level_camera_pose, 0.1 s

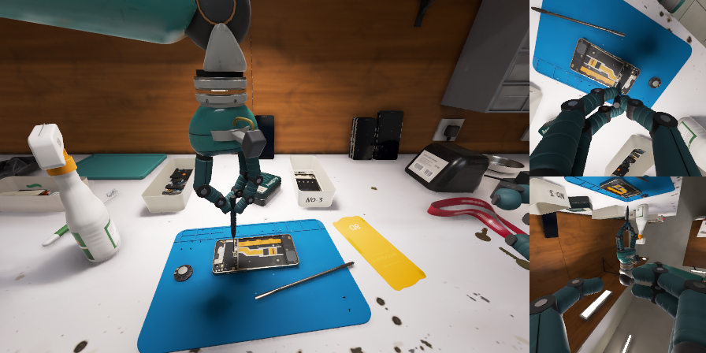R 220 115 142, -87 0 49, -49 1 -87, 33, tips 0 -26 130, 12 25 131, -12 24 131. L -52 182 252, -1 100 0, -86 -1 -52, 0, tips 0 9 146, 12 -7 147, -12 2 144. Base. Head -1 29. Camera 1047, 0 48 88, 100 0 0
R555529285413500549451501413033t500500500i500500500m500500500 L487546313499600500414499448000t500500500i500500500m500500500 B500500500 E500500

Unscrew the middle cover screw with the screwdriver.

R555529286413500549451501413034 L487545313t500489495i500517492m500503498 E500499
